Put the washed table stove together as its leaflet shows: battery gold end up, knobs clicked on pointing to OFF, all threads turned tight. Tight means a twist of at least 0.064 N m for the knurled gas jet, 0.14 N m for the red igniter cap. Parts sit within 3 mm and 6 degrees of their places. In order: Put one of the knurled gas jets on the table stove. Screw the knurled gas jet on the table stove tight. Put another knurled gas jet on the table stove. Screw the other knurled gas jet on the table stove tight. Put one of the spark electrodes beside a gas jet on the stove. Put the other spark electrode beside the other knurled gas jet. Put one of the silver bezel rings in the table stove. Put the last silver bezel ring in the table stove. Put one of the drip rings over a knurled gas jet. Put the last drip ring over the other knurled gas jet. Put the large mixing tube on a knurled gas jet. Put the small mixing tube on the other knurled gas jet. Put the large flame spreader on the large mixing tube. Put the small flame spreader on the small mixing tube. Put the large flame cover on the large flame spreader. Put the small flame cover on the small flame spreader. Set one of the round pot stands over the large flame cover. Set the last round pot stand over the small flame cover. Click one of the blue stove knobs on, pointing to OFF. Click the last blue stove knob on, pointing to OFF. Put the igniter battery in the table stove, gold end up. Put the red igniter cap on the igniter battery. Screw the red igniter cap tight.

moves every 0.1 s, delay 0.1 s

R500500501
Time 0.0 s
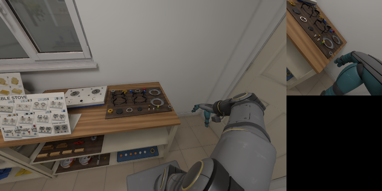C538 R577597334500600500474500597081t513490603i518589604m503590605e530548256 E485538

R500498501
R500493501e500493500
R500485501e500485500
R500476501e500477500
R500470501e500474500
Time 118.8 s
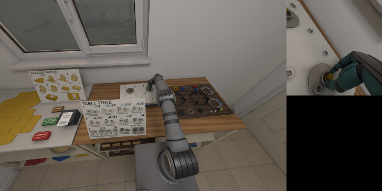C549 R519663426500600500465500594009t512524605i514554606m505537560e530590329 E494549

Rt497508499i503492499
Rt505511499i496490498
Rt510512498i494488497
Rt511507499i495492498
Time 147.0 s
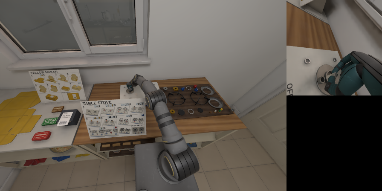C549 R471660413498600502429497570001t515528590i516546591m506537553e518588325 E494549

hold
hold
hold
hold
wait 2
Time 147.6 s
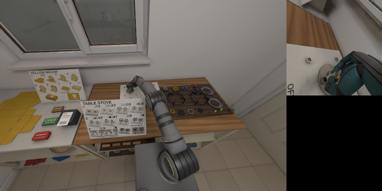C549 R470662413497600503429496570001t515528590i516546591m506537553e518590326 E494549

R502499500
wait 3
R500501500500500499500
R500503499501500497500
R500505499
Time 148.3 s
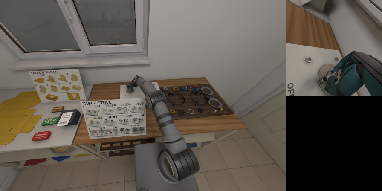C549 R471662413497600503429496570001t515528590i516546591m506537553e518589326 E494549

R500506499
R501505500500500499500
R501504500
hold
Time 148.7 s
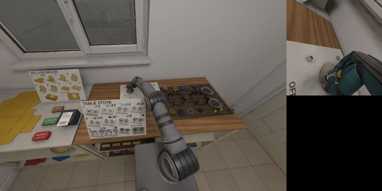C549 R470664413500600504429497570001t515528590i516546591m506537553e517590326 E494549

R501501500
hold
hold
R500502499
R500505499
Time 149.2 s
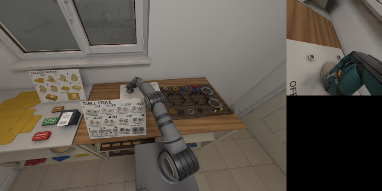C549 R471664413500600504429498570001t515528590i516546591m506537553e517591326 E494549

R500506499
R501505500
hold
R501501500t501504499i501494497m500501499
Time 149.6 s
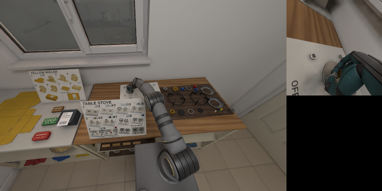C549 R470666413500600504429498570001t515528590i516546591m506537553e516592326 E494549

hold
hold
Rt500502499i500497498
Rt500500499i500501500m500499501
Rt500499500
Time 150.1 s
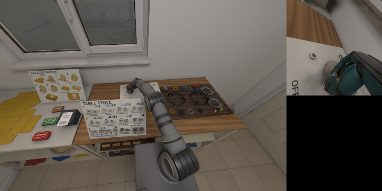C549 R470667413500600504429498570002t515528590i516546591m506538552e517592326 E494549

Rt500498500i500502500
Rt500498500i500502500
Rt500497500i500503500
Rt499496500i499507500m500500503
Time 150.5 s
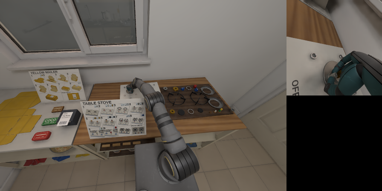C549 R470667413500600504429498570005t515526590i516548592m506537553e517592326 E494549

Rt499498501m500500505
Rm500499506
Rt500501500m500500505
R501493500t500501500m500500504
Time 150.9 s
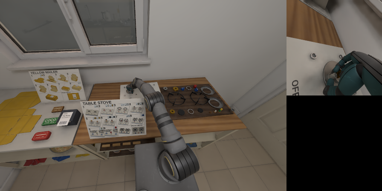C549 R470667413500600504429498570011t514523591i515554592m506537558e517592326 E494549

R501482500
R509472498500502500500t500499500i500502500e502477492
R525469494500504500500e508464489
R543475489500507500500m499500501
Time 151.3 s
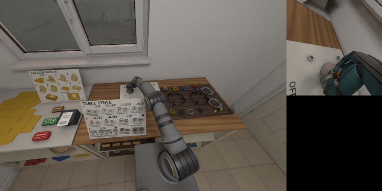C549 R471664413500600504429498570010t514523591i515555592m506537561e517589325 E494549

R558484486500509501500
R566493484500511501500m500500501
R569498483499512500500
R570500482499512500500
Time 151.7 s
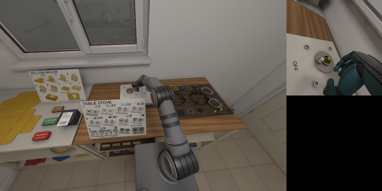C549 R485656409500600504435497576012t514522590i515557592m505537562e525574321 E494549

R569500482499511500500
R570500483500511500500
R570500483500511500500
R570500483500512500500
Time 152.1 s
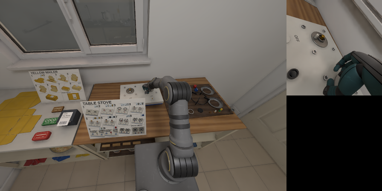C549 R511656403500600504447497585012t514522590i515557592m505537563e537566316 E494549

R570500483499512500500e529489485
R569500483499512500500e527491485
R569500483499511500500e526493485
R569500483500511501500e527494486
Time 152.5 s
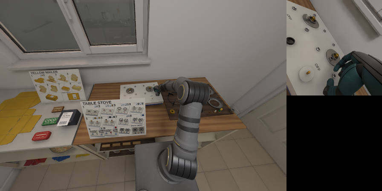C549 R531656398500600504458496591012t514522590i515557592m505537563e548561311 E494549

R569501483500512501500e525496486
R569500483500512500500e524497487
R569500483500512500500e522499488
R569500483500511500500e521500489
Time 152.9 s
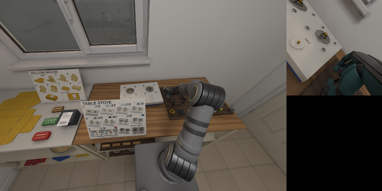C549 R558656391500600504473496596012t514522590i515557592m505537563e557560306 E494549

R569500483500512500500e520503491
R569500483500512500500
R570500483500512500500
R569500483500511500500
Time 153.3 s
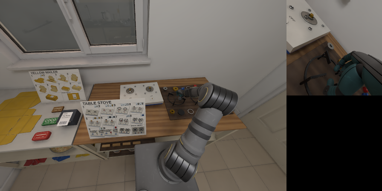C549 R581656386501600504486496599012t514522590i515557592m505537563e564560303 E494549

R569501484500511500500
R568500484500511500500
R569500483500512500500
R569500483500512500500
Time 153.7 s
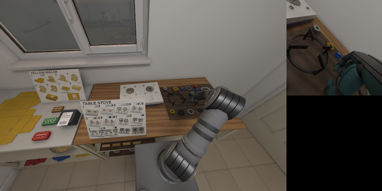C549 R605656380501600504499496600012t514522590i515557592m505537563e571563301 E494549

R569500483500512500500
R568500483500512500500
R569500483500512500500
R569500483500512500500
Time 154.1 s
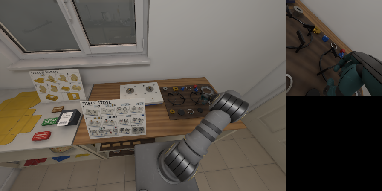C549 R628656374501600504513496599012t514522590i515557592m505537563e578569301 E494549

R569500484500512500500
R565504484500511500500
R559513486500511499500
R545520489500508499500
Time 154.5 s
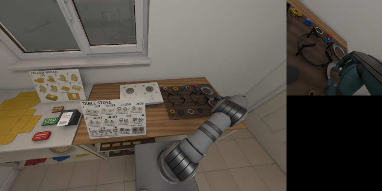C549 R651656368500600503527497596012t514522590i515557592m505537563e586580302 E494549

R528524494
R513519498
R503511500
hold
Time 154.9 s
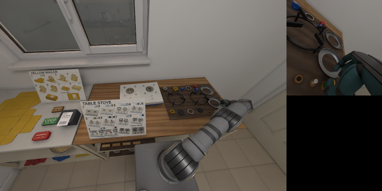C549 R663663365501600503533497594012t514522590i515557592m505537563e592593302 E494549

hold
hold
hold
R500500500
R499506501
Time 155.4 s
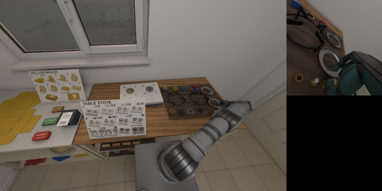C549 R663664365501600503533496594012t514522590i515557592m505537563e592594302 E494549

R496516502
R494528503
R495537503501500500500
R498537502
